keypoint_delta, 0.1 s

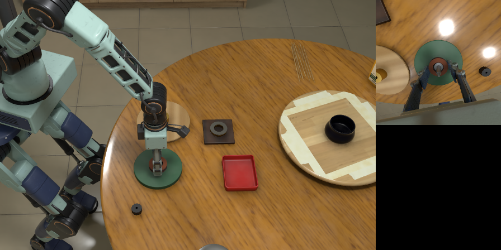R -65 1183 823, 1 100 -1, 6 -1 -100, 55. Base. Camera 1224, 2 77 63, 100 -2 0

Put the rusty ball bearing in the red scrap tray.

R500483501500500490499500509
